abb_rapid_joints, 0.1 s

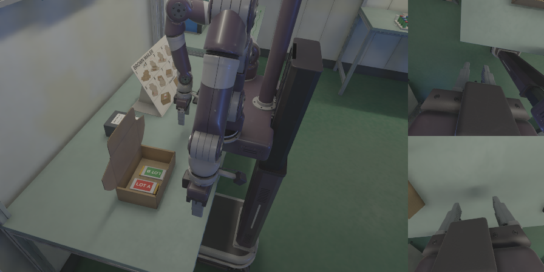R joints -20 42 24 127 -4 -13 21, 285 -104 883, 0 1 -100, 4 -100 -2, 75. L joints 91 2 23 127 0 27 -92, 54 454 1067, 0 2 -100, -1 -100 -2, 30. Torso joints 803. Base. Camera -23 838 1679, 15 -72 -68, -96 -27 6
T_ROB_R: MoveAbsJ [-19.7,41.5,24.2,126.9,-4.1,-12.8,21.2], vmax, fine, tool0;
T_ROB_R: g_MoveTo 74.7;
T_ROB_L: MoveAbsJ [91.4,1.6,23.4,127.2,0.2,26.6,-92.2], vmax, fine, tool0;
T_ROB_L: g_MoveTo 30.1;
Set_torso [802.9];
Set_base [0.0,0.0,0.0];

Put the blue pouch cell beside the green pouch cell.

T_ROB_R: MoveAbsJ [-5.1,40.9,27.3,128.8,-0.5,-16.9,3.6], vmax, fine, tool0;
T_ROB_L: MoveAbsJ [91.4,1.7,23.5,127.2,0.1,26.5,-92.0], vmax, fine, tool0;
Set_base [0.1,-0.2,0.0];
